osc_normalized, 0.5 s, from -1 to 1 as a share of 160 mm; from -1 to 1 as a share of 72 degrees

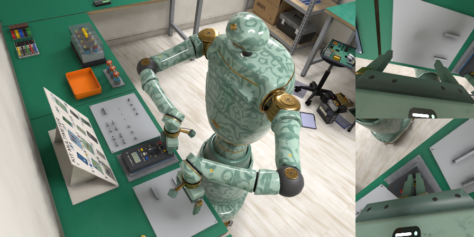R 416 18 861, 0 0 -100, 41 91 0, 8. L 497 279 927, 0 0 -100, -4 -100 0, 110. Base. Camera 880 688 1953, -40 -55 -73, -85 52 8

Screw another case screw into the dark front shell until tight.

[0.033, 0.020, -0.001, 0.001, -0.005, -0.771, 1.00, 0.000, 0.000, 0.000, 0.000, 0.000, 0.000, -1.00, 0.000, 0.000, 0.000]
